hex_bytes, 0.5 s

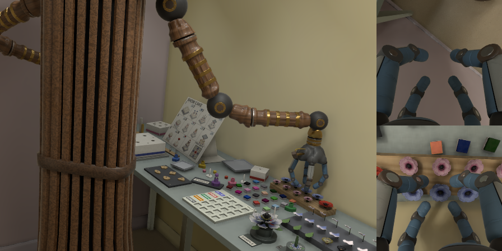R 581 628 1597, 0 100 0, 21 0 98, 58, tips 0 -39 179, 39 0 179, 0 39 179, -39 0 179. L -657 586 2127, 0 100 0, 49 0 -87, 60, tips 0 40 179, 40 0 179, 0 -40 179, -39 0 179. Base. Camera 709, 3 25 97, 99 -10 0

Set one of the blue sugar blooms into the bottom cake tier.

7A088395D800800800C1C8008547FC7B88007FF8007B87FF8488007FF8058017FF800800800B0A800800800800800800800800800800800800800800800
